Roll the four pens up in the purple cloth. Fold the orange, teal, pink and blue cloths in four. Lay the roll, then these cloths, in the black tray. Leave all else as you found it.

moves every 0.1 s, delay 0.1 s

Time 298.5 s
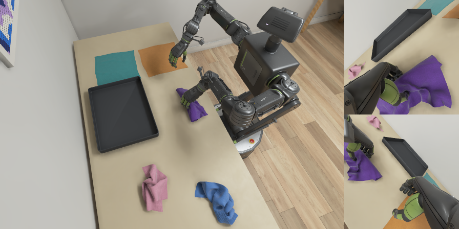C559 R507736489500600500424500436054t515513624i521582625m504582625r487582622l473584609e554693577 L524758430501600500594499533033t516477623i521429625m504428624r487432622l472430609e574691368

L501493499t500493499i499504500m500502500l500501500
L500491499500500502500t500493499i499504500m500503500r500501499l500502500
L498489499499500503500t500493499i500505500m500504500r500503499l500503500
L497488498499500503500t500493499i500505499m500504500r500503500l500503500
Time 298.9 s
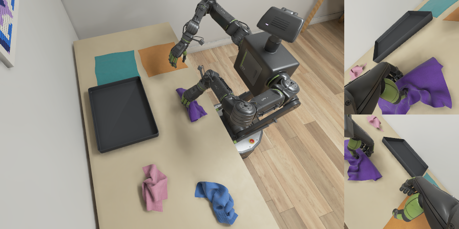C559 R507736489500600500424500436054t515513624i521582625m504582625r487582622l473584609e554693577 L524755430499600500594501534023t516470623i520433625m504431625r487433622l472431609e575690368

L497489498499500504500i500505499m500504499r500504500l500503500
L496490498498500505500t500498500i500503500m500503500r500504500l500504500e501492501
L495489498498500505500t500502501i500500501
L493489497498500506500t499504501r500503500l500503500
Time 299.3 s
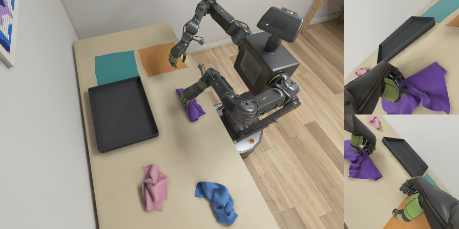C559 R507736489500600500424500436054t515513624i521582625m504582625r487582622l473584609e554693577 L521751429493600497594507533013t516465622i521438624m504435624r487438621l472435609e575687368

L492490496498500507500m500501500l500503500
L491491495497500508500t500503501r500502500
L491491495497500508500t500507501i500495500m500496500r500492500l501492500
L493493496497500506500r500492500l501492500
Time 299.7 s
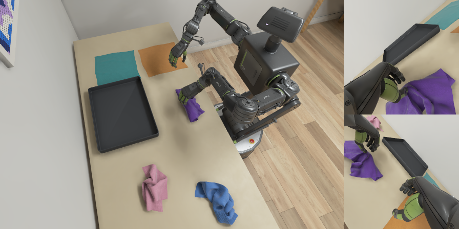C559 R507736489500600500424500436054t515513624i521582625m504582625r487582622l473584609e554693577 L516747427481598493592520533019t515470624i521436625m504435625r487439621l472437609e576685368

L495495497498499505500m500496501r500492500l500492500
L498496498
hold
L501499500
